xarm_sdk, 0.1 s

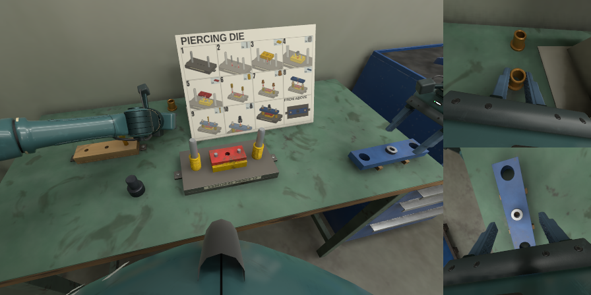R 493 -487 932, -6 24 -97, 97 23 0, 78. L 642 183 874, 80 -6 -60, -7 -100 0, 26. Base. Head 0 47. Camera 109 0 1307, 68 0 -73, 0 -100 0
right.set_servo_cartesian([492.7, -486.7, 932.0, -179.7, -14.1, 103.4])
right.set_gripper_position(599)
left.set_servo_cartesian([642.5, 183.4, 874.3, 180.0, -53.2, -4.0])
left.set_gripper_position(204)
base.move(0.0, 0.0, 0.0)
head.move(-0.1, 47.0)

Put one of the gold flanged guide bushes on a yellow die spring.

right.set_servo_cartesian([492.6, -486.8, 931.8, -179.7, -14.1, 103.5])
left.set_servo_cartesian([641.5, 183.4, 876.3, 180.0, -53.2, -4.0])
left.set_gripper_position(11)
head.move(0.0, 47.0)
